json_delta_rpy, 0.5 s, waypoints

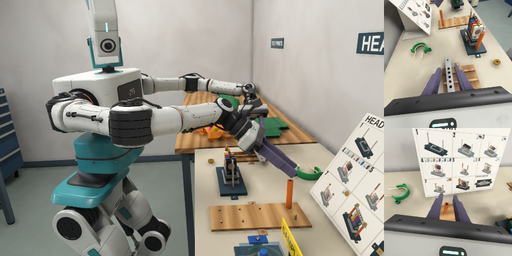R 675 -176 136, 77 -11 -63, -14 -99 0, 32. L 602 210 82, 13 -72 -68, -98 -18 0, 44. Base. Camera 544 -896 489, -19 93 -30, 98 18 -6

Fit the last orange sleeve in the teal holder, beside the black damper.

{"right": {"position": {"x": 1.4, "y": 0.9, "z": -41.1}, "rotation": {"roll": 0.0, "pitch": 0.0, "yaw": -0.1}}, "left": {"rotation": {"roll": 0.0, "pitch": -0.1, "yaw": 0.1}}}
